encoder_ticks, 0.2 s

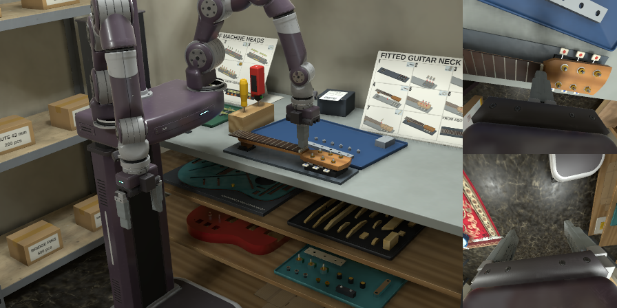R joints 32 18 34 117 0 11 -32, 300 -338 86, 0 0 -100, 0 100 0, 94. L joints 17 17 42 102 -2 17 -105, 367 283 81, 0 2 -100, 100 -2 0, 0. Torso joints 746. Base. Camera 1300 -1155 767, -60 70 -39, 77 63 -5
2411,2257,2436,3376,2049,2172,1684,94,2238,2243,2531,3213,2020,2246,850,0,746,0,0,2048

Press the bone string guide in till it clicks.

2411,2257,2436,3375,2050,2173,1683,94,2240,2247,2530,3210,2022,2248,845,0,746,0,0,2048
